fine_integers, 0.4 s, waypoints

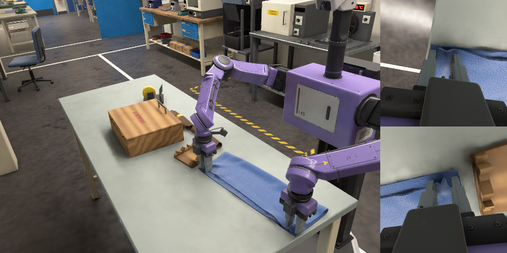R 563 -148 901, -1 3 -100, 5 -100 -3, 26. L 511 267 902, 0 -3 -100, 6 -100 3, 26. Base. Camera 1082 708 1644, -42 -77 -48, -86 51 -8
56301,-14819,90102,-31115,-740,68,2634,51097,26748,90176,31118,929,-53,2568,0,0,0

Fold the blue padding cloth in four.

56306,-15945,90054,-31120,-750,51,3839,51060,27775,90170,31109,932,-46,3776,-1,-1,-4
